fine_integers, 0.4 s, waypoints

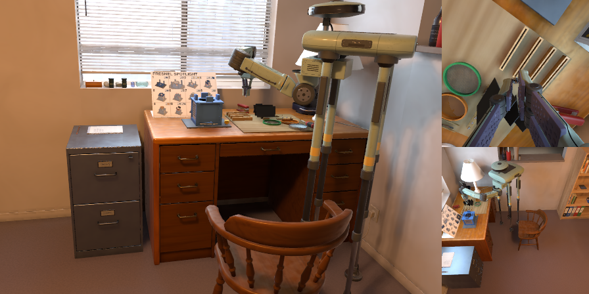R 645 -288 175, 0 0 -100, 96 -29 0, 8. Base. Camera -252 1900 576, 41 -86 -31, -89 -45 5
64496,-28800,17478,25162,18750,-40,795,0,0,0

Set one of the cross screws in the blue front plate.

76103,-19630,18782,20872,23473,-70,32,5,2,0
